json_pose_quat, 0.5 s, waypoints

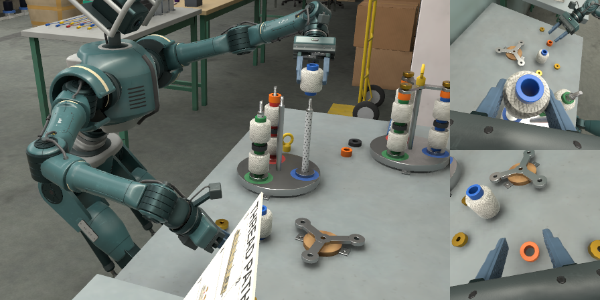R 571 -459 69, 50 55 -67, 74 -68 0, 55. L 631 -8 313, 13 -73 -67, -98 -17 -1, 56. Base. Camera 880 -1309 698, -32 85 -41, 93 36 0
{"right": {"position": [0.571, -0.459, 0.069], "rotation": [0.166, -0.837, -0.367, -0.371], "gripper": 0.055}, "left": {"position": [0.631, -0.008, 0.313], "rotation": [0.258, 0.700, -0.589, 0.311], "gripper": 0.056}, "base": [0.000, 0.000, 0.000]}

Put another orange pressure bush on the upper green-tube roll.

{"right": {"position": [0.570, -0.458, 0.029], "rotation": [0.163, -0.838, -0.363, -0.373]}, "left": {"position": [0.632, -0.007, 0.269], "rotation": [0.263, 0.699, -0.587, 0.312], "gripper": 0.046}}
